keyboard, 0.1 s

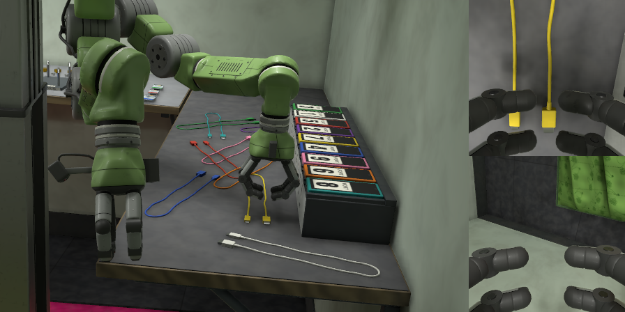R -116 393 715, 12 91 -39, -10 40 91, 26, tips 18 -21 130, 18 21 130, -18 21 130, -18 -21 131. L 106 478 1192, 0 100 0, 100 0 -3, 15, tips 18 16 131, 18 -16 131, -18 -16 131, -18 16 131. Base. Camera 523, 3 31 95, 100 -8 0

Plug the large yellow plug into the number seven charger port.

R> x1 L> f8 w2 x1
